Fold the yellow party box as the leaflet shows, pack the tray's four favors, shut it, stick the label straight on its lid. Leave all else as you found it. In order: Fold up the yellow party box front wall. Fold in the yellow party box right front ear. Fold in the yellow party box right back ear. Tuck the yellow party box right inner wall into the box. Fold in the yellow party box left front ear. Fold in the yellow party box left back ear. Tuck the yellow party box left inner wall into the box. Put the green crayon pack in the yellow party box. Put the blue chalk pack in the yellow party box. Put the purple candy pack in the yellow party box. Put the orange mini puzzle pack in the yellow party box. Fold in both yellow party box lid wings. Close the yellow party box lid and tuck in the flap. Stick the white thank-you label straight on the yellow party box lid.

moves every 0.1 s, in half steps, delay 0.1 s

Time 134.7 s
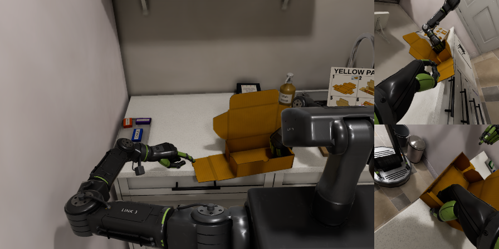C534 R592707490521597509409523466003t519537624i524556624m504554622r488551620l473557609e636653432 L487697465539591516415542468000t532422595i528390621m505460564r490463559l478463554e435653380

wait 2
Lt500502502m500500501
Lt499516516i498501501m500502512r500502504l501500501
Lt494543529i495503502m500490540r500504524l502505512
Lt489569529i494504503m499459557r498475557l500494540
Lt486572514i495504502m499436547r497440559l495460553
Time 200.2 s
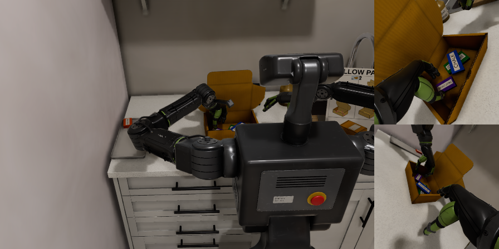C534 R591681525479596515422474557096t515488623i521606624m504606625r487607622l472604602e683642463 L531695536500600500448500414042t515482625i524425625m506425625r490460564l479461557e457660470

L423456466500490500500t500519500i500481500m500481500r500500502l500500501
L400478460500488500500m500486500l500500501
L395492461500488500500
L392498466500486500500
L394498475498486501500
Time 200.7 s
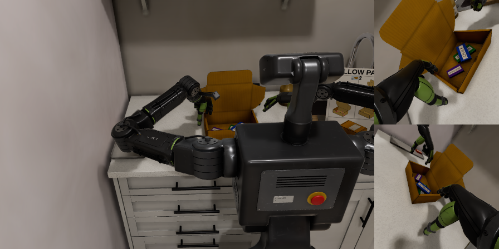C534 R590681525479596515422474557096t515488623i521606624m504606625r487607622l472604602e683642463 L509684528500600501456501410081t515501625i524405626m506405625r490460566l479461560e442653453

L397500496500484506500
L399504518501482510500
L402506534500480513500
L405506542502480514500e501492504
L404506548502478517500
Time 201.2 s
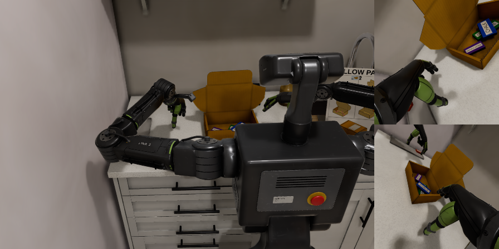C534 R590681525479596515422474557096t515488623i521606624m504606625r487607622l472604602e683642463 L484686531494600500470499405082t515502625i524405626m506405625r490460566l479461560e438652444

L406506547502478517500
L406506547503478516500
L406506547503480516500
L406508547502480517500
L407508548502478517500
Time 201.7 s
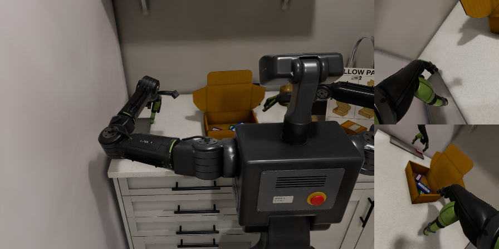C534 R590681525479596515422474557096t515488623i521606624m504606625r487607622l472604602e683642463 L457688544480598499490497401082t515502625i524405626m506405625r490460566l479461560e440652449

L407506548503478516500
L405506549504478517500
L407508548504478517500e532492549
L413508546503480516500e540494556
L448500529502488511500e531498542
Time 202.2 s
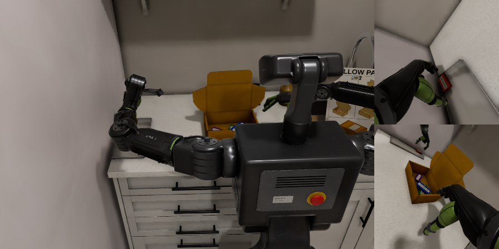C534 R590681525479596515422474557096t515488623i521606624m504606625r487607622l472604602e683642463 L431691558467594495510498401082t515502625i524405626m506405625r490460566l479461560e446652460

Le513500515
L502494499
hold
L503500495
L503514479
